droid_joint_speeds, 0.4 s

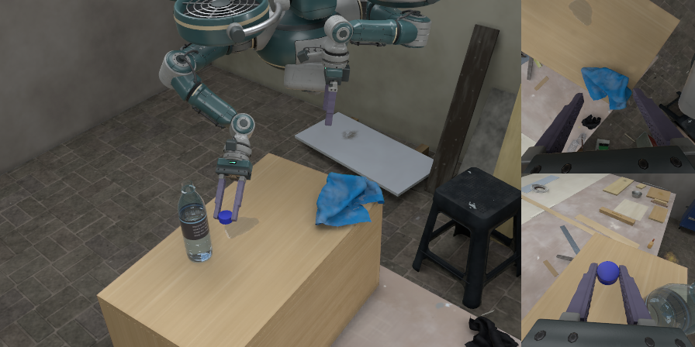R joints 97 58 -127 105 -158 64 111, 470 -373 566, 69 -43 -58, -53 -85 0, 33. L joints 94 11 -76 102 -86 94 -17, 285 -33 663, 4 -16 -99, -95 31 -9, 80. Torso joints 1051. Camera 1634 -569 1549, -78 20 -59, 30 95 -8

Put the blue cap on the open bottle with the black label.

[0.39, 1.21, 0.37, 0.54, 0.45, -0.56, -1.59, 0.99, 0.00, 0.00, 0.00, 0.00, 0.00, 0.00, 0.00, 0.00, 0.000]
